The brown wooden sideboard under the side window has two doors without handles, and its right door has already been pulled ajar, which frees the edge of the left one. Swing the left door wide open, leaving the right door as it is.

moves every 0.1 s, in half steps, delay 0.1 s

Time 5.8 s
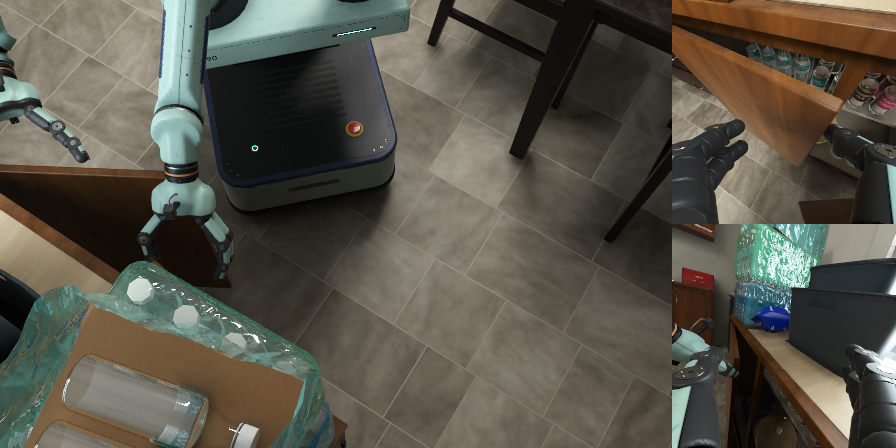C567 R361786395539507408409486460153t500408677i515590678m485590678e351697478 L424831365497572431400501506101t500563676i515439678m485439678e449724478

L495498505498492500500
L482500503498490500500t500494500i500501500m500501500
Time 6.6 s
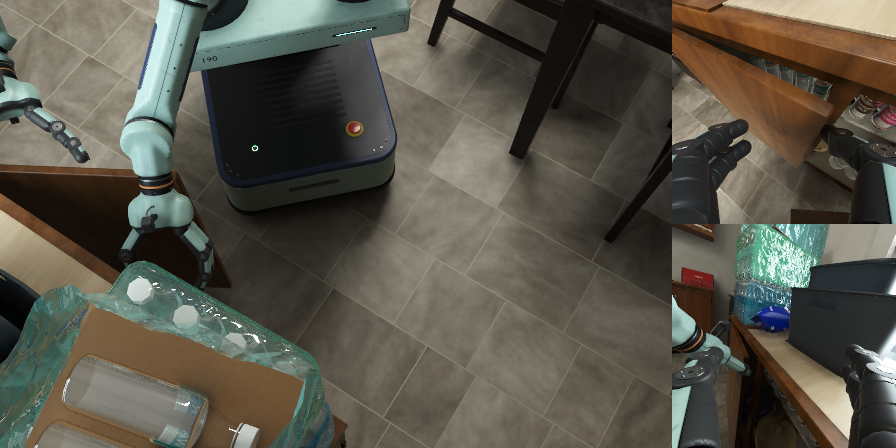C567 R361787395539507408409486461153t500408677i515590678m485590678e352697478 L416831358503571430400502497093t500560677i515445678m485445678e451730470

L555500500498490500500t500492500i500503500m500503500
R502500500 L563500521i500504500m500504500
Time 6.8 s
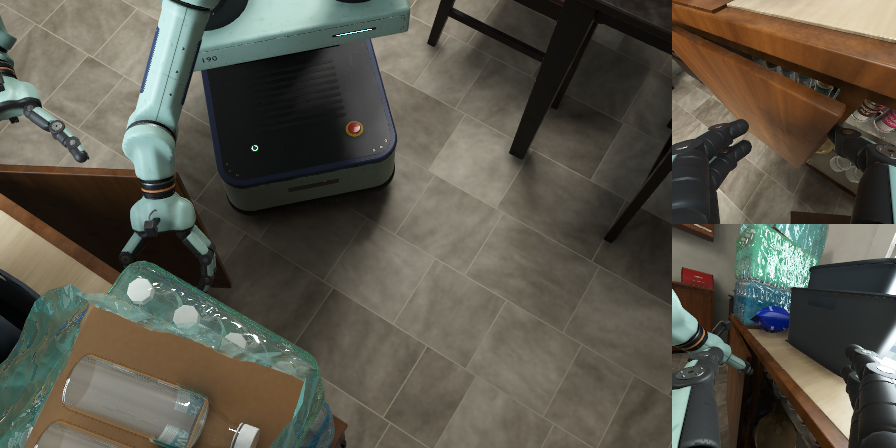C567 R360787395539507408409486461153t500408677i515590678m485590678e351697478 L419831358504571430400501495104t500571675i515445678m485445678e451730470

R502498500 L570500534500496502500
L579500542502498502500
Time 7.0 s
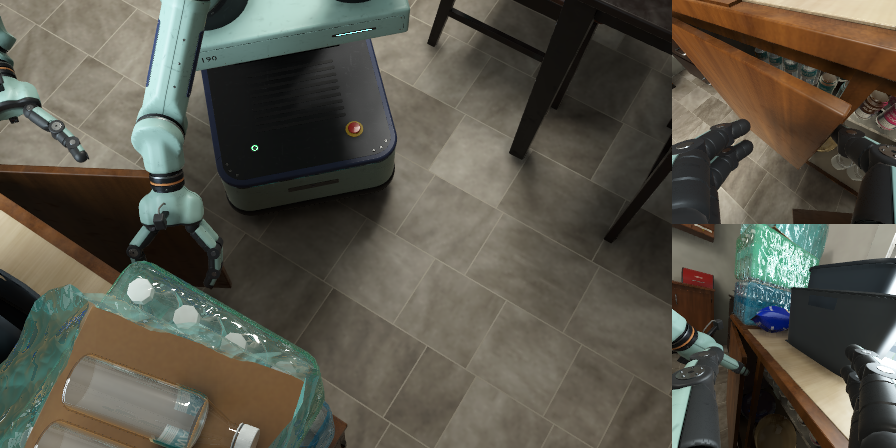C567 R360787395539507408409486460153t500408677i515590678m485590678e351697478 L422831361503571430400500496103t500572675i515447678m485447678e451728472

L587500551503500504500
R504500499 L596500555503500504500
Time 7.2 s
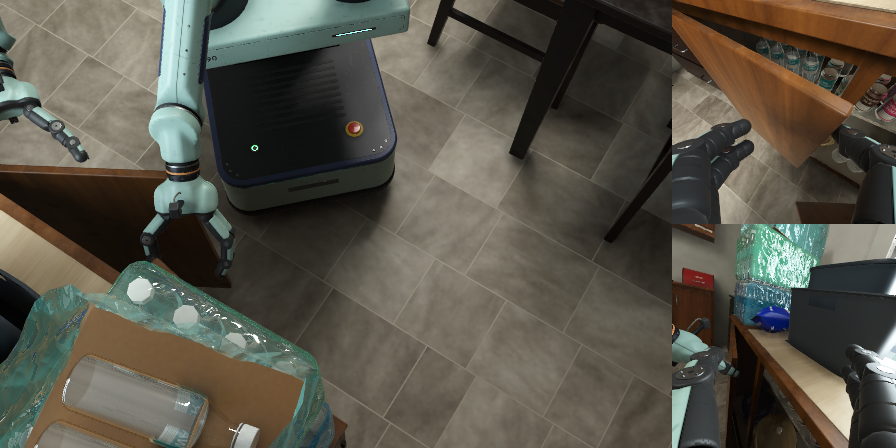C567 R361786395539507408409486460153t500408677i515590678m485590678e351697478 L428831367500572431400499499103t500573675i515448678m485448678e450724477

R502500500 L607502557503500504500
L614500554502498502500e462506558
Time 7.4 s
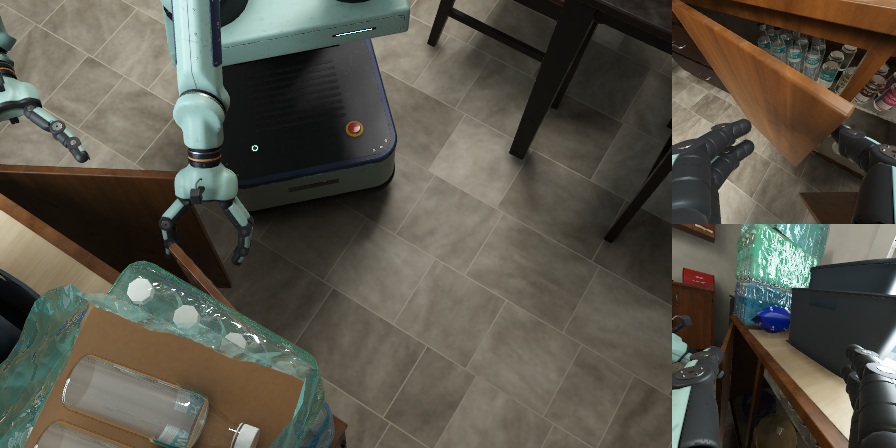C567 R361786394539507408409486460153t500408677i515590678m485590678e352697478 L436831374496573432400497503103t500573675i515448678m485448678e446721485

L619498549500498502500e473508540
L622498540500498502500
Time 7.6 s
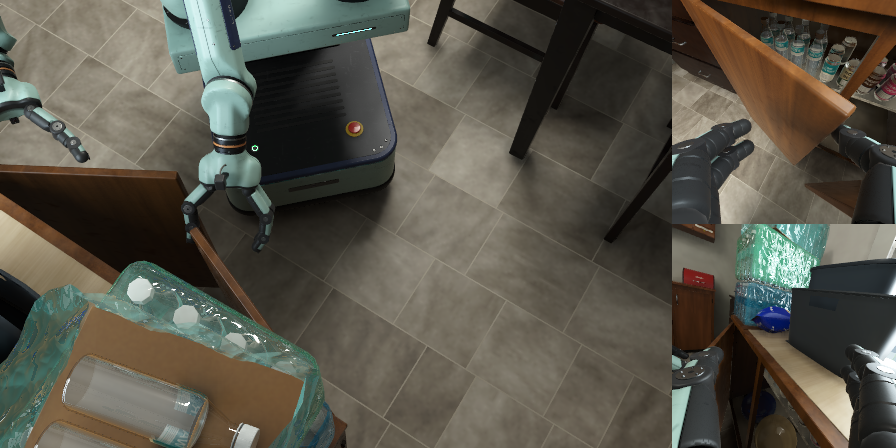C567 R361786395539507408409486460153t500408677i515590678m485590678e352697478 L445832381493574433400497507103t500573675i515448678m485448678e441722493

L626498533500496500500
L629498524498494500500
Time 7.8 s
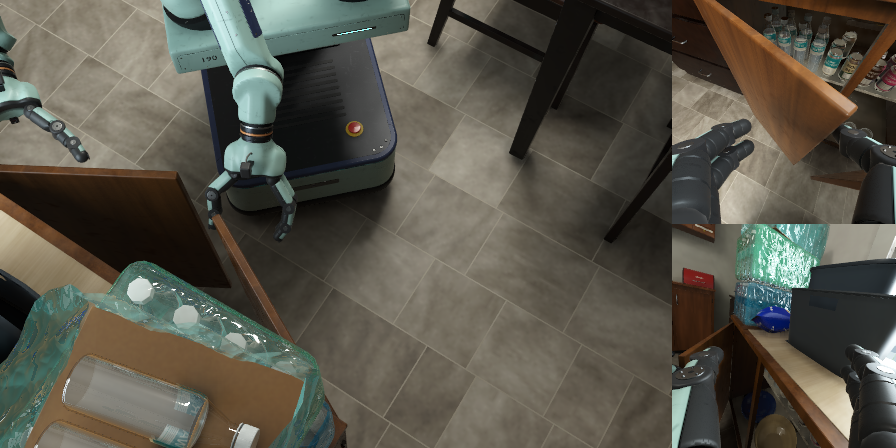C567 R361786395539507408409486460153t500408677i515590678m485590678e351697478 L456832387489574433401496512104t500575674i515448678m485448678e439723496

L629496516498492498500
L632496507496492499500
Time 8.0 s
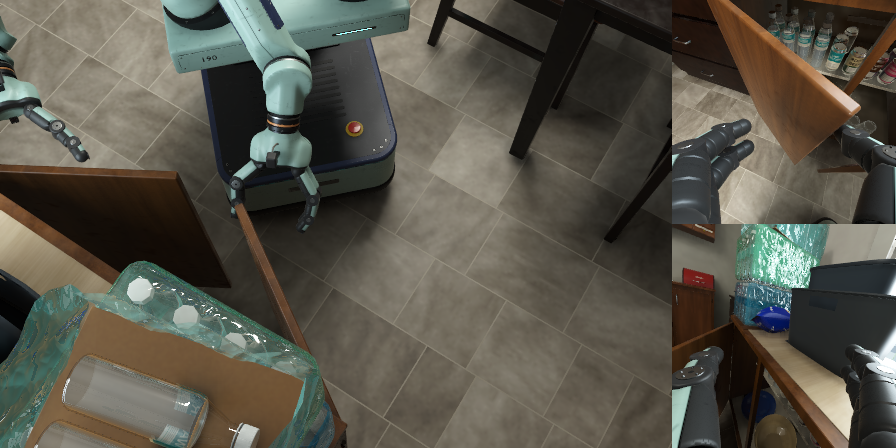C567 R361786395539507408409486460153t500408677i515590678m485590678e351697478 L467832392487574434401497516107t500577674i515448678m485448678e438724496

L632496499495490497500
L633496491495488497500t500474503
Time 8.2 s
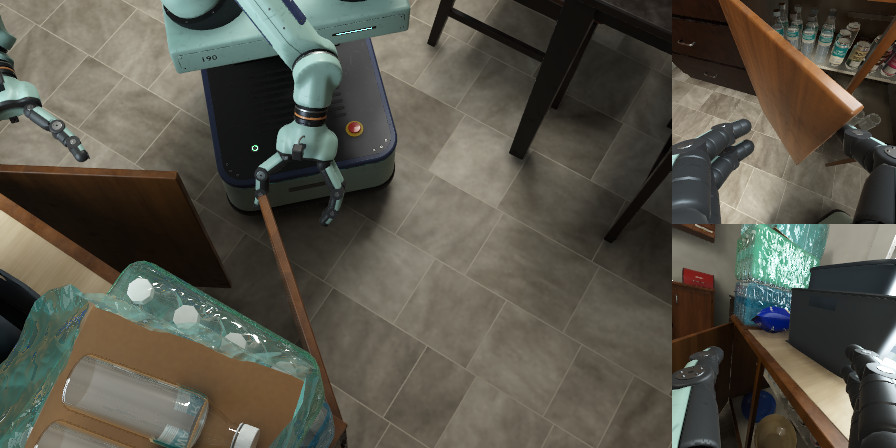C567 R361786395539507408409486460153t500408677i515590678m485590678e351697478 L479832395486573434402499520110t500580673i515448678m485448678e440725492

L631496481493486497500t500472504i500501500m500501500
L629496473493484497500t500470504i500502500m500502500
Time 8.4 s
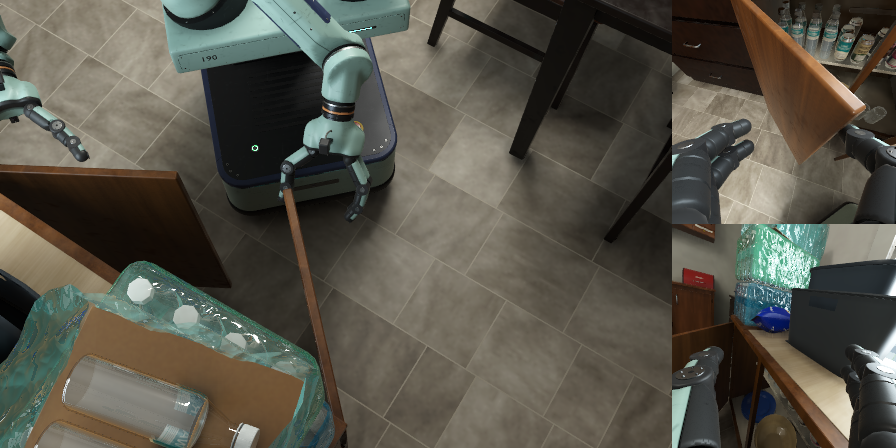C567 R361786395539507408409486460153t500408677i515590678m485590678e351697478 L491831397485573434403501524112t500582672i515448678m485448678e444725485

L627496463494482499500t500468505
L625498452492480500500t500466505i500503500m500503500
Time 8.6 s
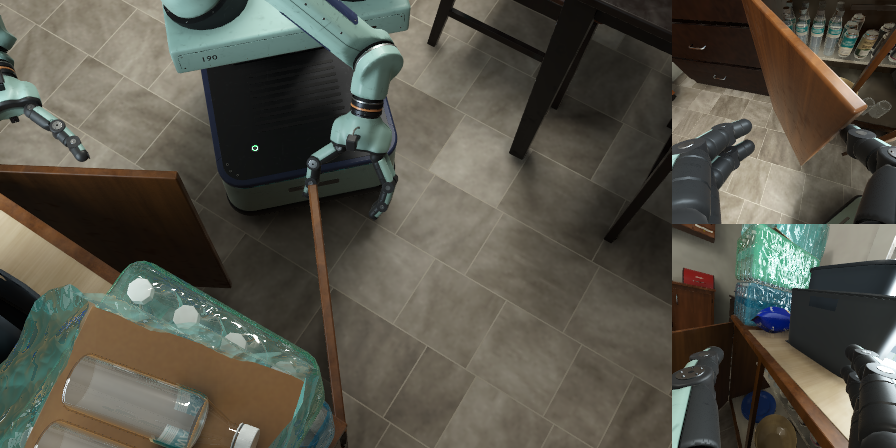C567 R361786395539507408409486460153t500408677i515590678m485590678e351697478 L503831398483573434404502527112t500583672i515449678m485449678e450725475

L623498440492478500500t500465505i500503500m500503500
L619496428492478500500t500464505i500503500m500503500
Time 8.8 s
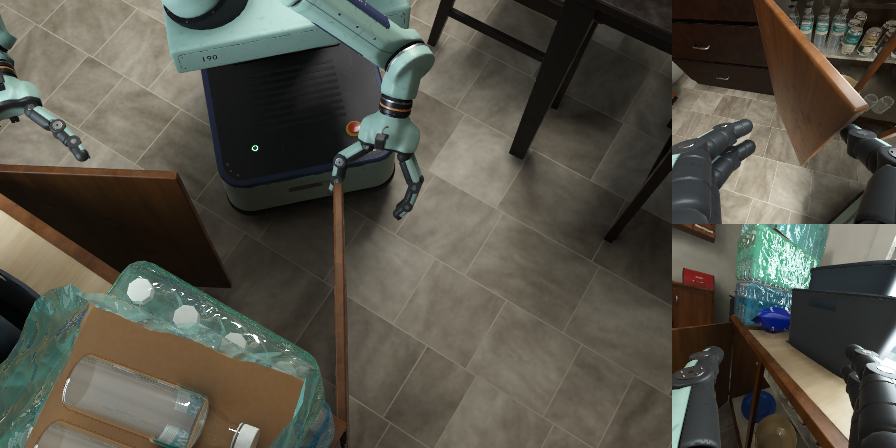C567 R361786395539507408409486460153t500408677i515590678m485590678e351697478 L518831398480573434405501530111t500584672i515451678m485451678e467723460

L616496417491478498500t500462505i500503500m500503500
L499504496500500500500i500504500m500504500e500500500
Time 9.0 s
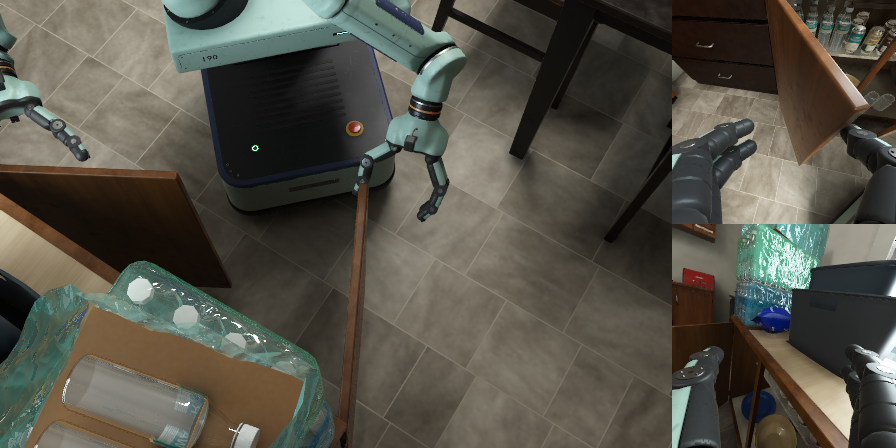C567 R361786395539507408409486460153t500408677i515590678m485590678e351697478 L528832397478573435405500532109t500584672i515452678m485452678e474722456

L467504500i500502500m500502500e465502517
L478516510t500488501i500497500m500497500e444516517
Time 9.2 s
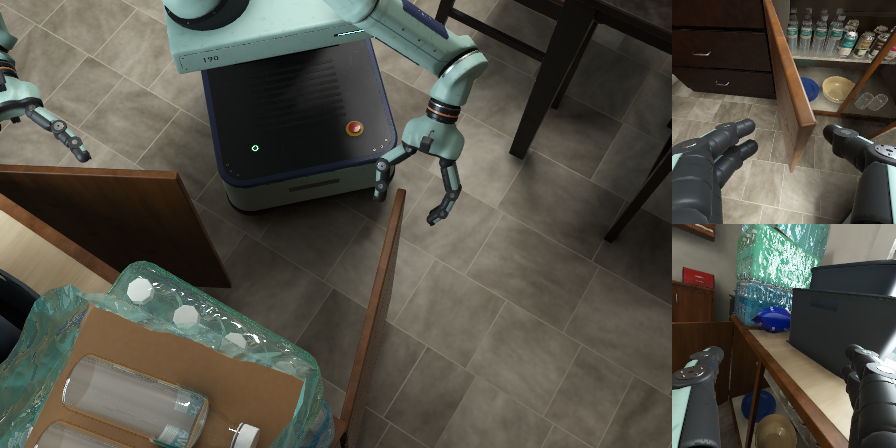C567 R361786394539507408409486460153t500408677i515590678m485590678e352697478 L526831397471572437409500542078t500555676i515454678m485454678e484720453

R504498501 L506502501t500505500i500495500m500493500e467512508
R508498499 L503498507500488502500t500508500i500492500m500492500e479506508
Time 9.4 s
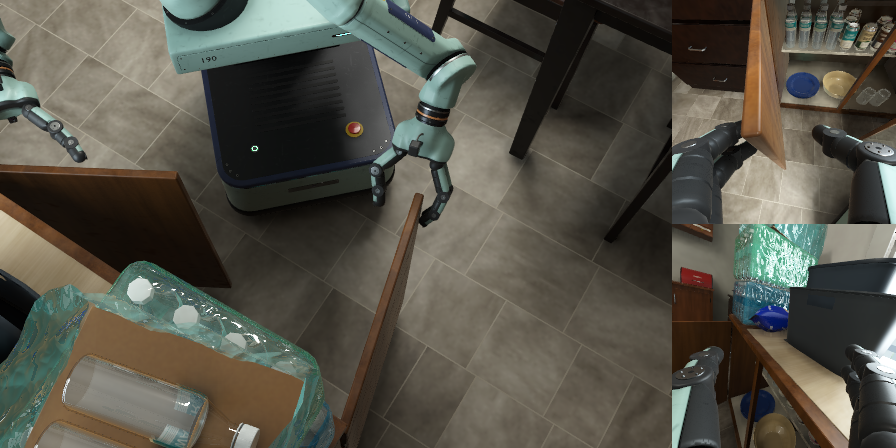C567 R360786395538507408409486461153t500408677i515590678m485590678e351697478 L526832396475573436407500536075t500549677i515452678m485452678e480721453

R504502497 L503498507m500494500e491504504
L505500503e496504501
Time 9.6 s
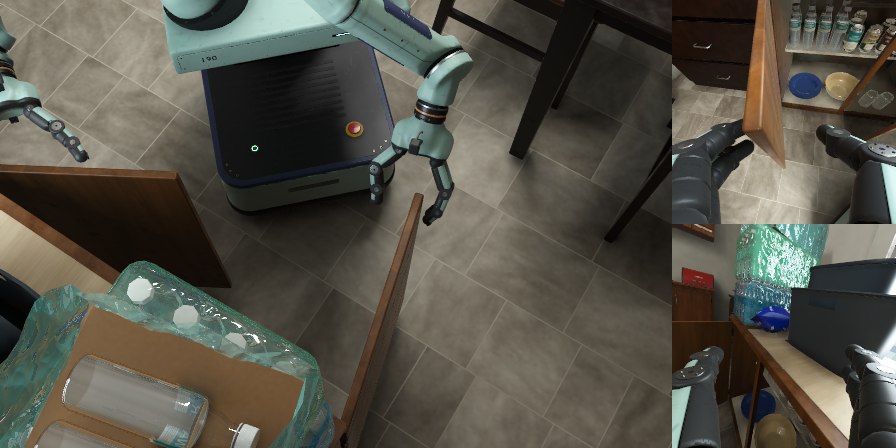C567 R361787395539507408409486460153t500408677i515590678m485590678e351697478 L527832397477573436406500534086t500555677i515447678m485447678e478722454

L500500500500500500500t500499500i500500499m500501500
R498502500 L503500493500500500500t500496500i500504500m500504500
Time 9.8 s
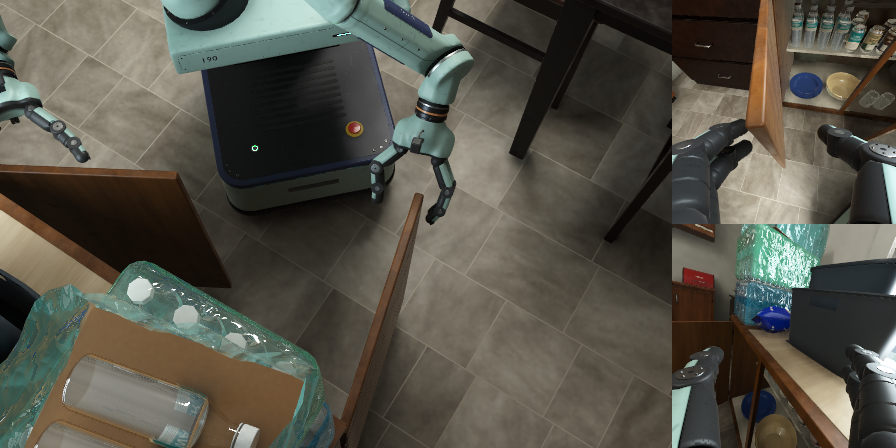C567 R361786394539507408409486460153t500408677i515590678m485590678e351697478 L527832397477573435406500533088t500556677i515445678m485445678e478722454

L513498481500498500500i500503500m500503500
R498500502 L523498471t500487499i500510500m500510499
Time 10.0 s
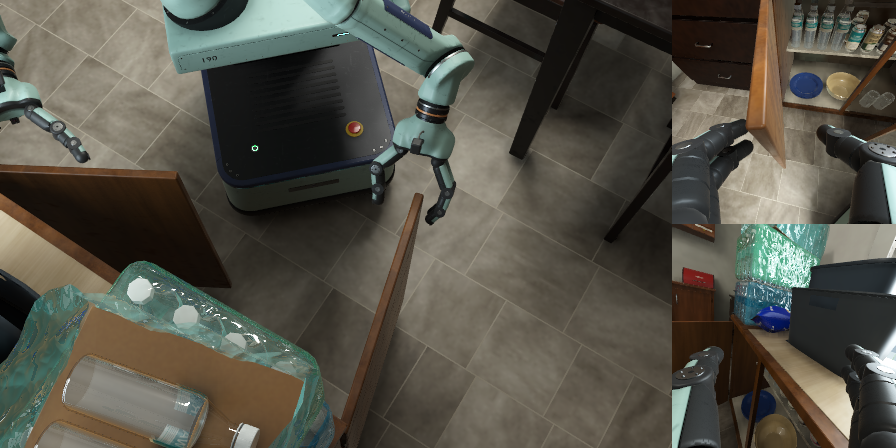C567 R361787394539507408409486460153t500408677i515590678m485590678e351697478 L528832396477573435405500533084t500554677i515447678m485448678e478722454

L529498468t500498500i500503500m500502500
L531496470498500500500t500498500i500504500m500504500
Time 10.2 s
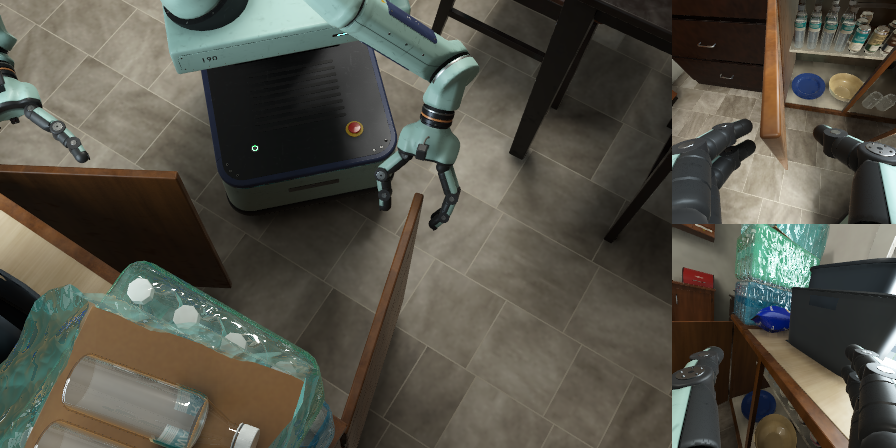C567 R361787395539507408409486460153t500408677i515590678m485590678e351697478 L530832393478573435405500532073t500547676i515452678m485452678e479723453

L533496471t500499500i500501500m500501500
L532496476t500489499i500507500m500508500
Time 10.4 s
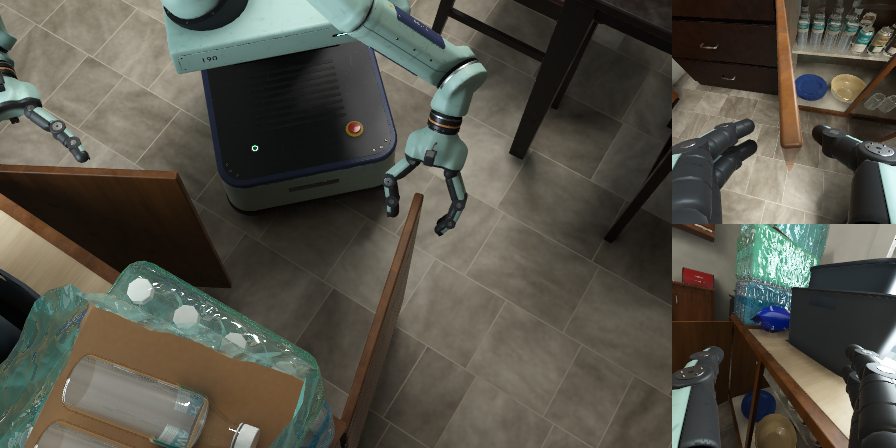C567 R361787395539507408409486460153t500408677i515590678m485590678e351697478 L534832390478573435405500532074t500548677i515452678m485453678e482723451

L529498482t500499500i500502500m500501500
L526498485498498500500t500498500i500504500m500503500
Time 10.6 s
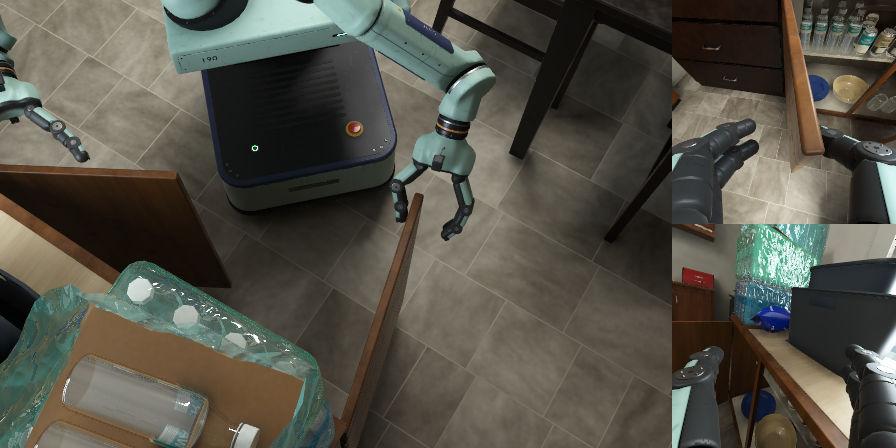C567 R361787395539507408409486460153t500408677i515590678m485590678e351697478 L537831387477573435405500532065t500543676i515456678m485456678e486724449

L524498487t500492499i500506499m500506499
L517498491t500482497i500513498m500513498
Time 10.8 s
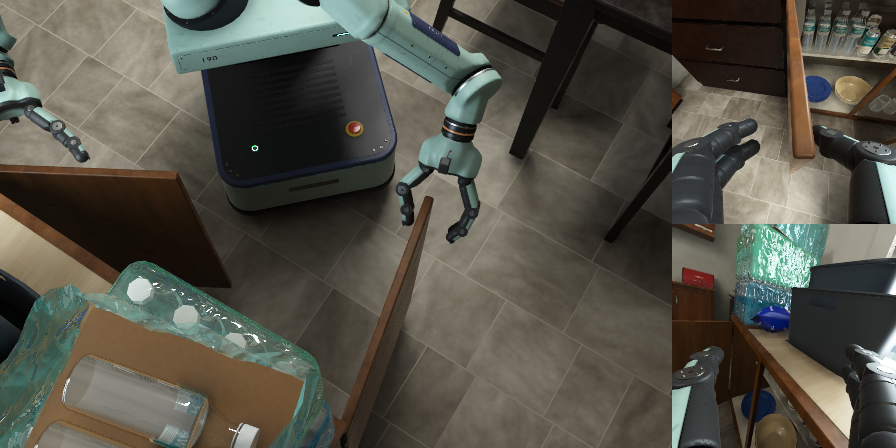C567 R361787395539507408409486460153t500408677i515590678m485590678e351697478 L539831386478572434405500532065t500544676i515457678m485456678e488724448

L507498497t500501500i500501500m500501500
hold
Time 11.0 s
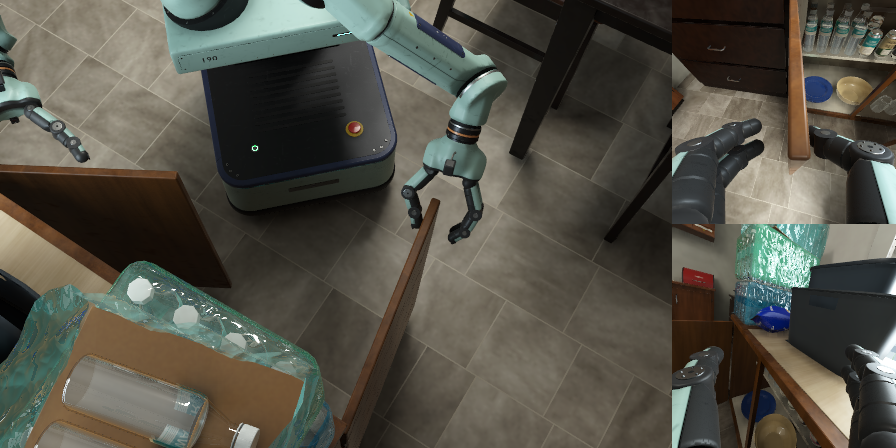C567 R361787395539507408409486460153t500408677i515590678m485590678e351697478 L541831385478572434405500532046t500533675i515464677m485464677e490724447

Lt500510502i500494501
hold
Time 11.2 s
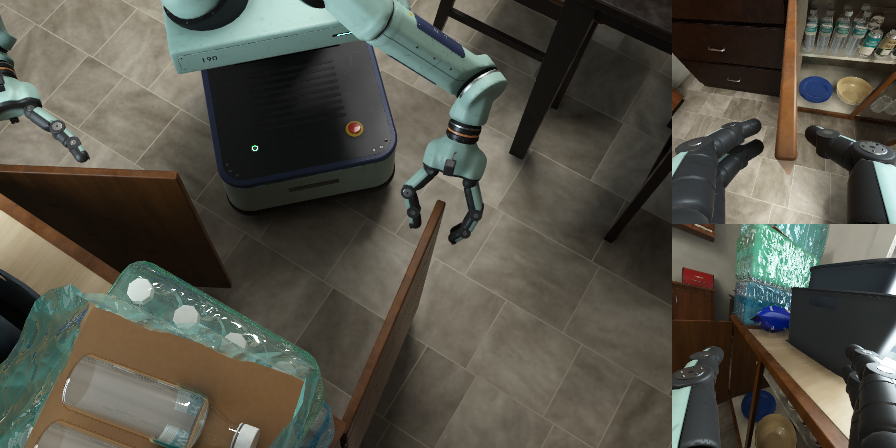C567 R361787395539507408409486460153t500408677i515590678m485590678e351697478 L541831385478572434405500532058t500541676i515460678m485460678e490724447

L504500499t500500501i500500501m500500501
L515500495t500499500i500501500m500501500
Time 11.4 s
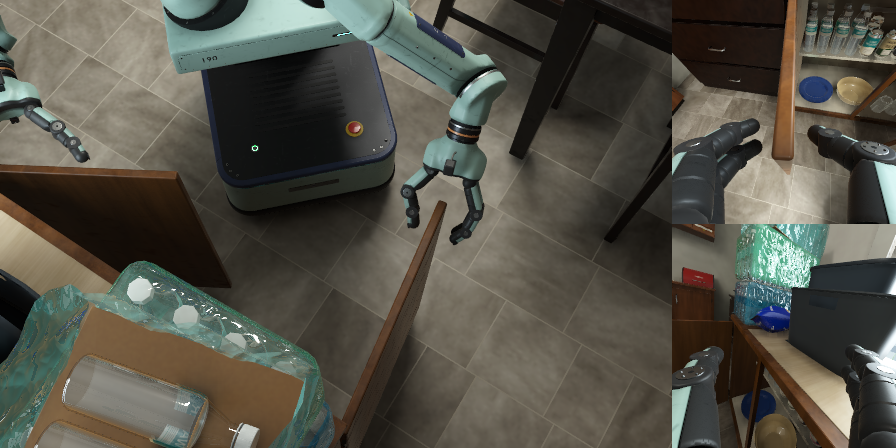C567 R361787395539507408409486460153t500408677i515590678m485590678e351697478 L541831385478572434405500532061t500543677i515459678m485459678e490724447

L530500488t500498500i500502500m500502500
L551500478498500500500m500501500e541514480
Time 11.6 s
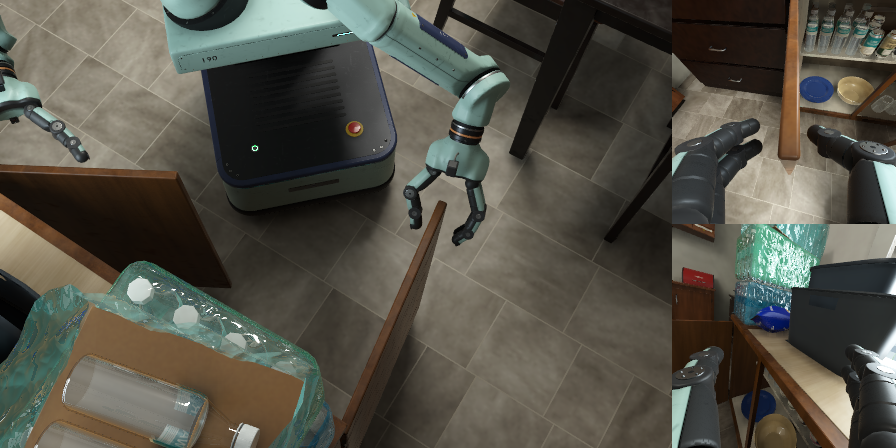C567 R361787395539507408409486460153t500408677i515590678m485590678e351697478 L543831384478572434405500532060t500542677i515460678m485460678e491725447

L563500470t500493498i500505499m500505499e552520476
L572500462498498500500t500481496i500513498m500513498e563520476
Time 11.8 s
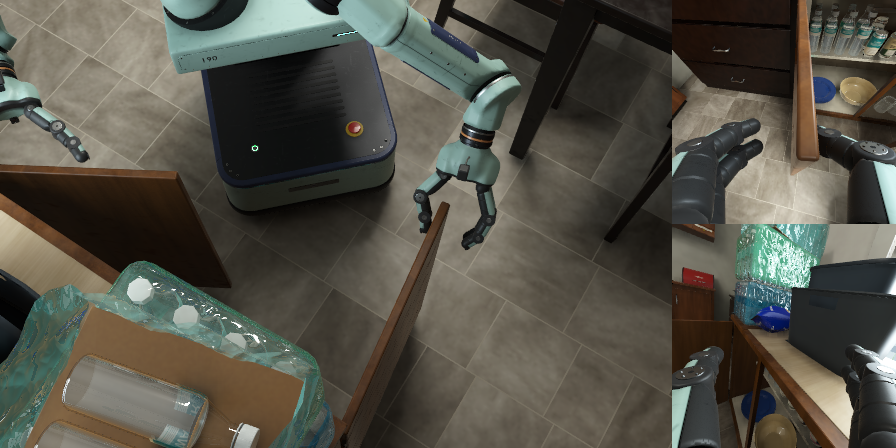C567 R361787395539507408409486460153t500408677i515590678m485590678e351697478 L551831380478572434405500532057t500540677i515461678m485461678e498727444

L568500461t500480495i500515497m500515497e561520478
L562498462496498501500t500476493i500518496m500518496e551522480
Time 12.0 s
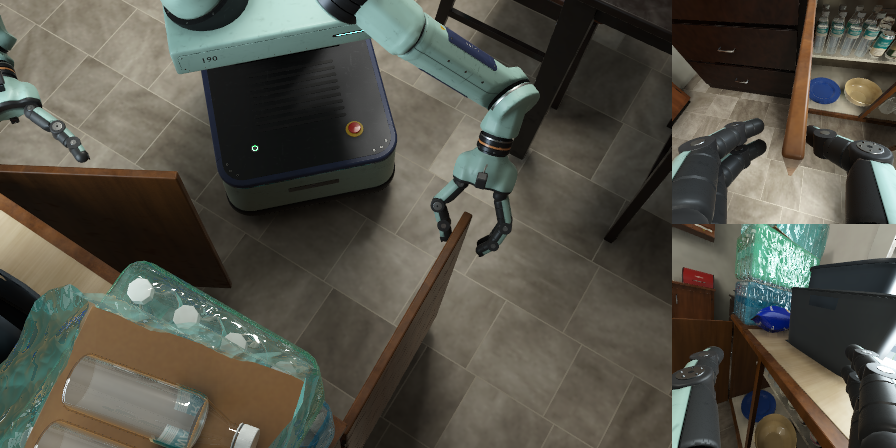C567 R361787395539507408409486460153t500408677i515590678m485590678e351697478 L556831377478571433405500531040t500531675i515468677m485468677e501728442

L554500463t500508503i500496502m500496502e544524484
L546500465t500514505e538522487
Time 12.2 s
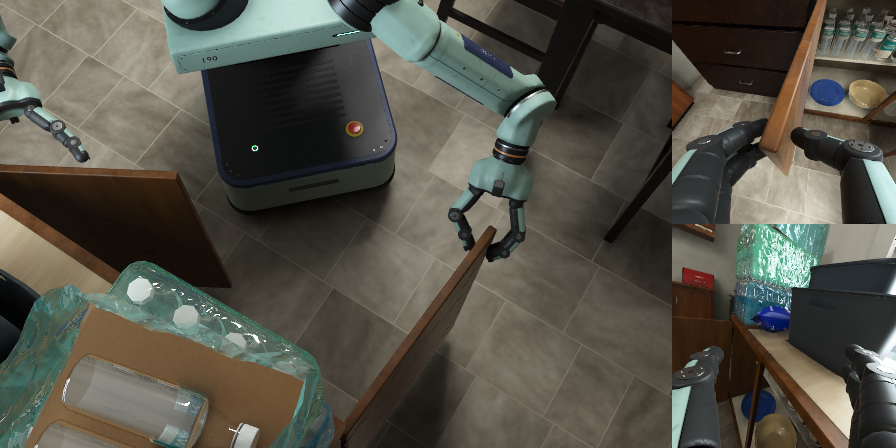C567 R361787395539507408409486460153t500408677i515590678m485590678e351697478 L562831373478570433405500531019t500518671i515478675m485476675e507730440

L539500470t500517505i500490503m500490503e532520488
L532500474498500500500t500506502m500496501e522518490
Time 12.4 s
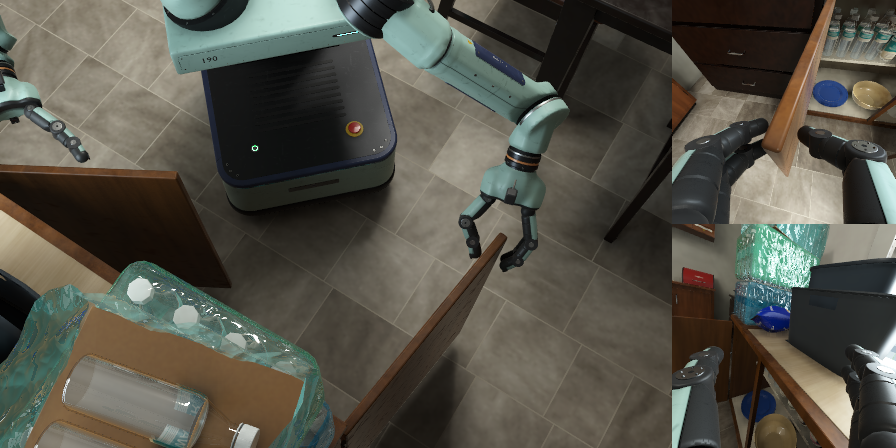C567 R361787395539507408409486460153t500408677i515590678m485590678e351697478 L567831369478570432405500531040t500531676i515469678m485469678e511732439

L525500481t500501500m500499500e519514492
L514500489e510506498
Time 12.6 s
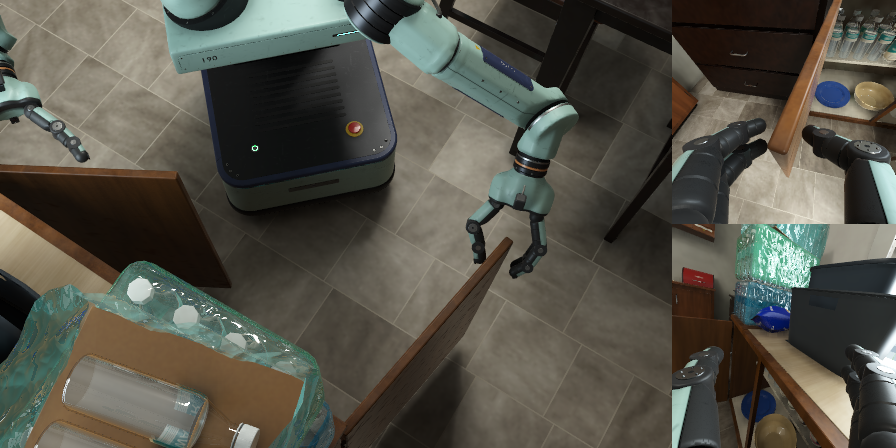C567 R361787395539507408409486460153t500408677i515590678m485590678e351697478 L570831367477570432405499531046t500535677i515468678m485467678e514734437

hold
hold
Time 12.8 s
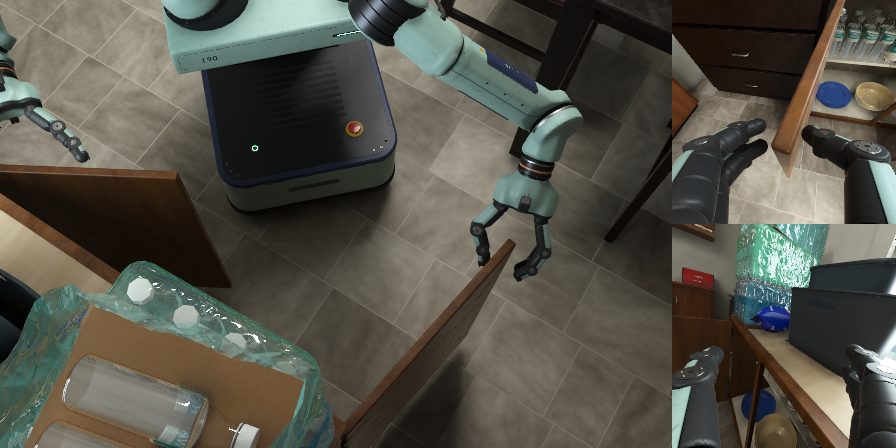C567 R361787395539507408409486460153t500408677i515590678m485590678e351697478 L571831366477570432405500531045t500534676i515467678m485467678e516735437

hold
L500498502
L508494509t500504500i500496500m500496500
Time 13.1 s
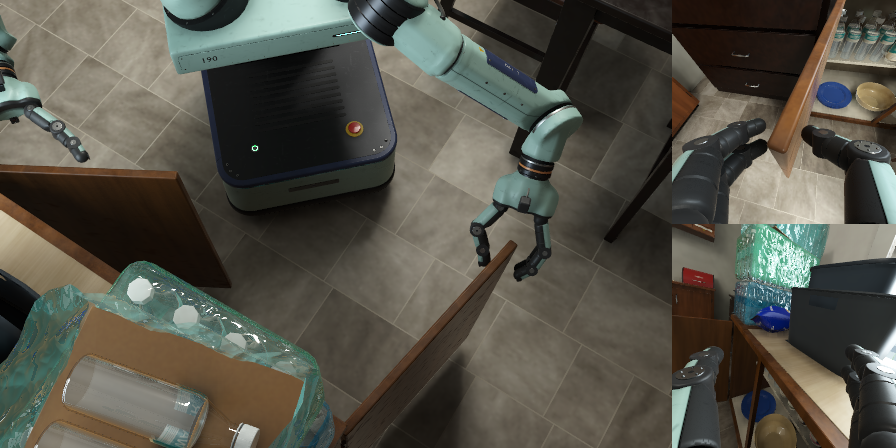C567 R361787395539507408409486460153t500408677i515590678m485590678e351697478 L571831366477570432405500531045t500534676i515467678m485467678e516735437

L516484521t500508500i500492500m500493500
L530472539t500510500i500489500m500490500
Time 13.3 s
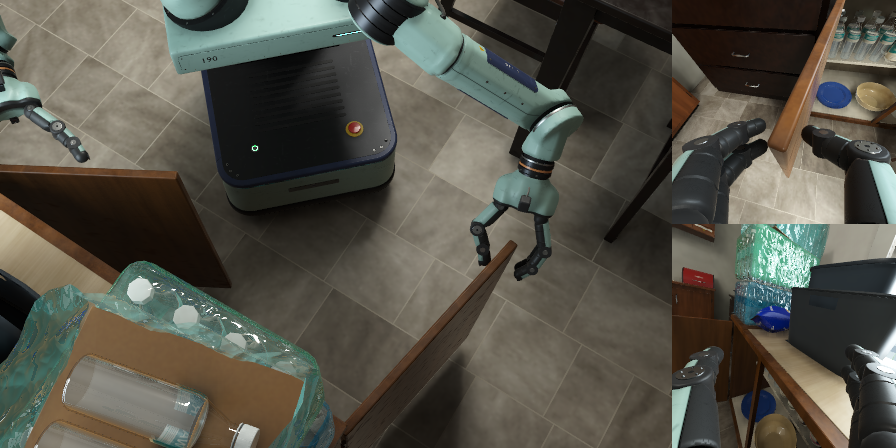C567 R361787395539507408409486460153t500408677i515590678m485590678e351697478 L572830366477570432405500531046t500535676i515467678m485466678e516735437

L538462552t500511500i500489500m500489500
L545452563t500511500i500489500m500488500
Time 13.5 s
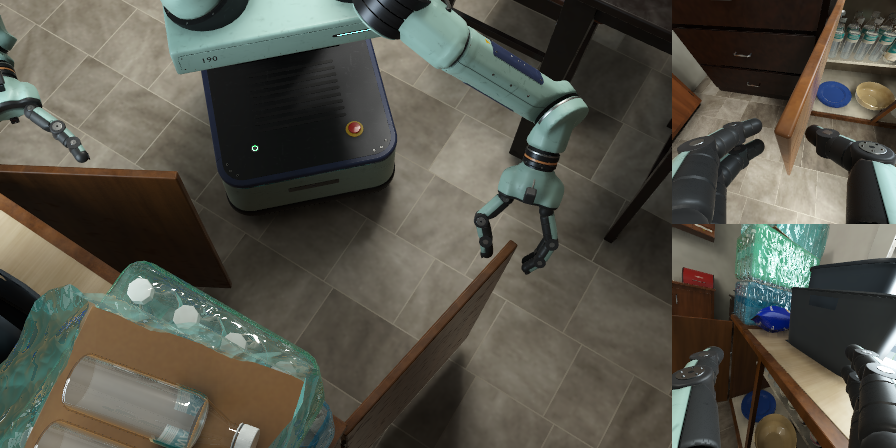C567 R361787395539507408409486460153t500408677i515590678m485590678e351697478 L575828370478570432405500531058t500541676i515461678m485461678e518731439

L546448569t500511500i500489500m500488500e534450528
L540448570t500511500i500488500m500488500
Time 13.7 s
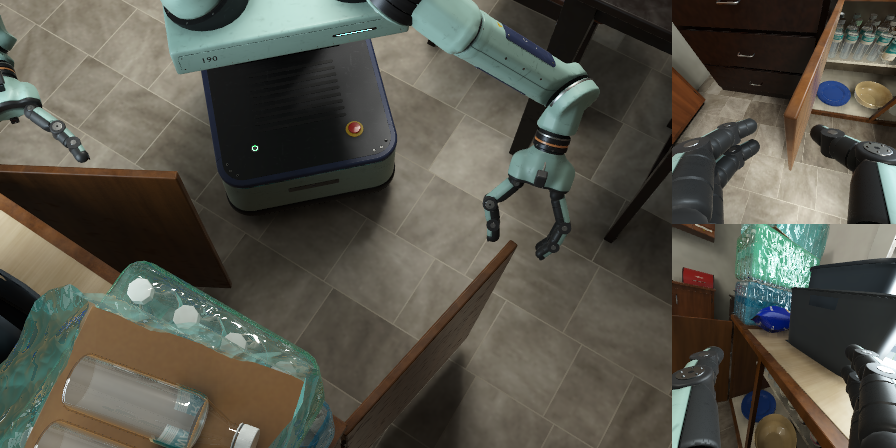C567 R361787395539507408409486460153t500408677i515590678m485590678e351697478 L579823377478570432405500531072t500548676i515454678m485454678e522726442

L532454563t500511500i500489500m500490500
L523464548t500507500m500493500
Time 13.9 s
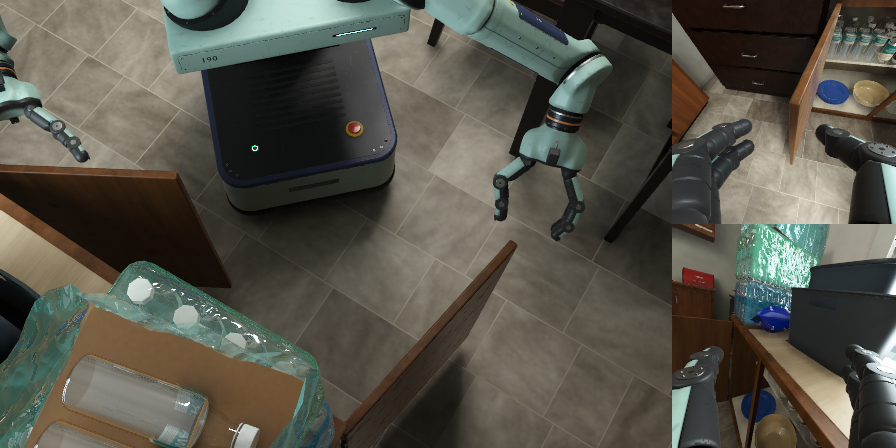C567 R361787395539507408409486460153t500408677i515590678m485590678e351697478 L584817384478569432405500531086t500555677i515447678m485446678e525721445

L516476532
L507488515
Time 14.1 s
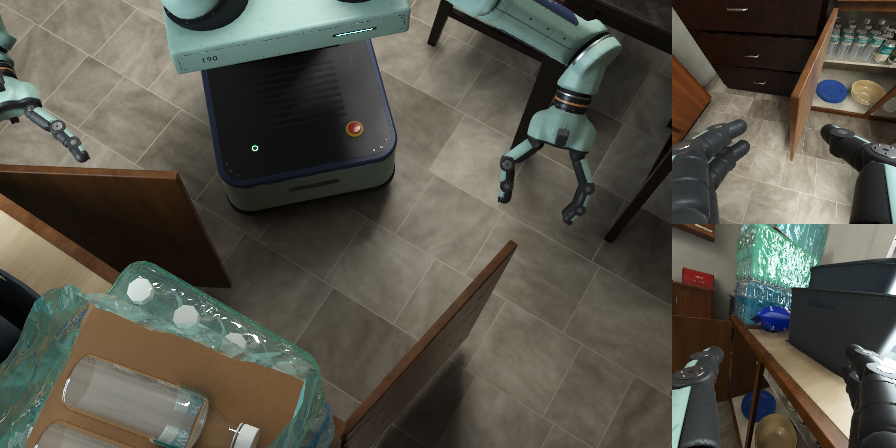C567 R361787395539507408409486460153t500408677i515590678m485590678e351697478 L586813390478569431405500531097t500561677i515441678m485441678e528716448

hold
hold
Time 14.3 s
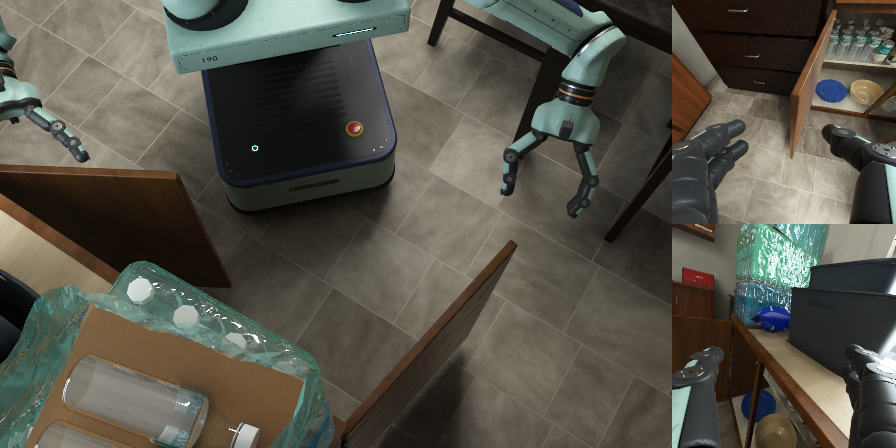C567 R361787395539507408409486460153t500408677i515590678m485590678e351697478 L587812392478570432405500531099t500561677i515440678m485440678e529715449

hold
hold
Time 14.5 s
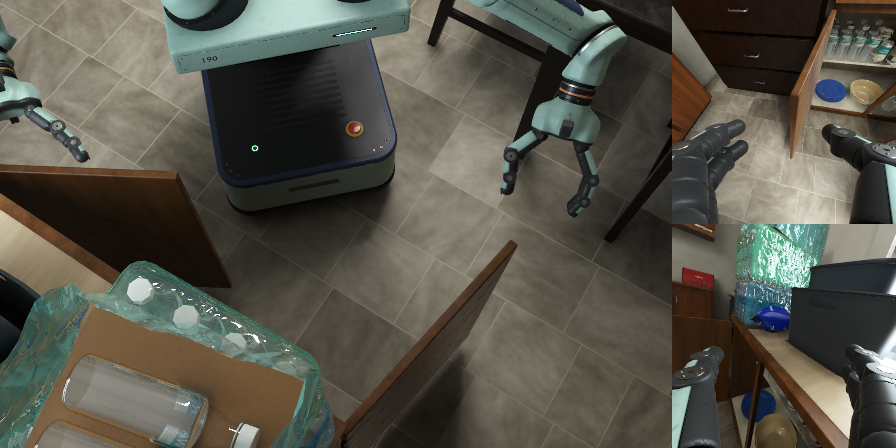C567 R361787395539507408409486460153t500408677i515590678m485590678e351697478 L587812391477570432405500531099t500561677i515440678m485440678e529715449

hold
hold
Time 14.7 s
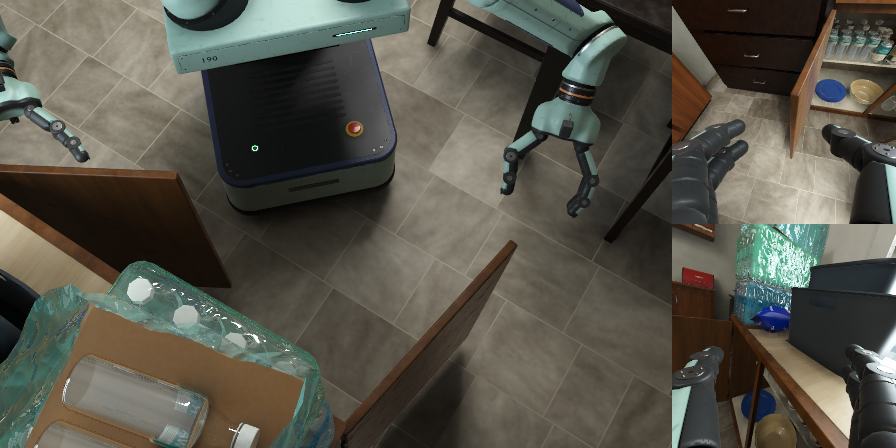C567 R361787395539507408409486460153t500408677i515590678m485590678e351697478 L587812391477570432405500531099t500561677i515440678m485440678e529715449

hold
hold
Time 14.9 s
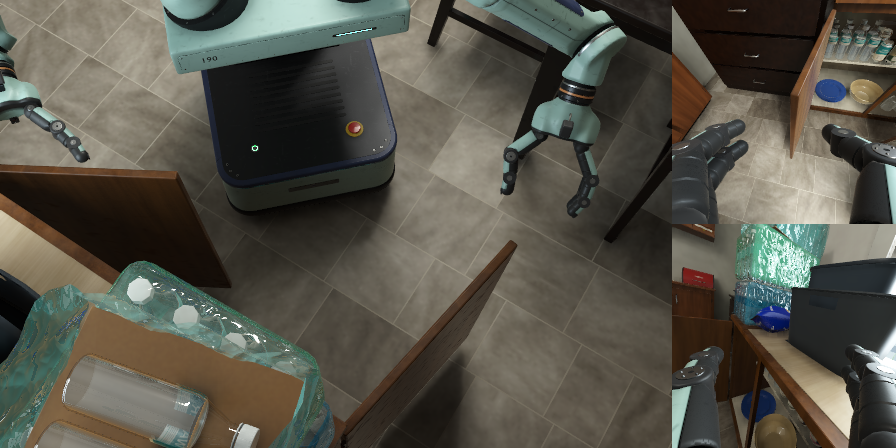C567 R361787395539507408409486460153t500408677i515590678m485590678e351697478 L587812391477570432405500531099t500561677i515440678m485440678e529715449

hold
hold
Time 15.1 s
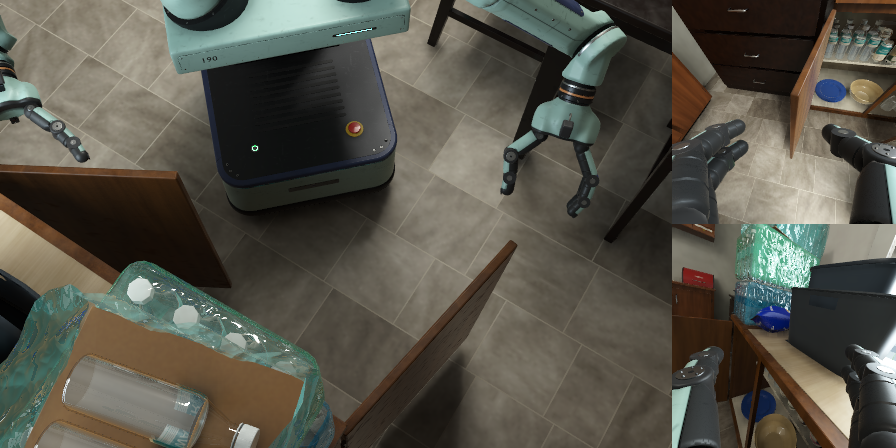C567 R361787395539507408409486460153t500408677i515590678m485590678e351697478 L587812391477570432405500531099t500561677i515440678m485440678e529715449

done
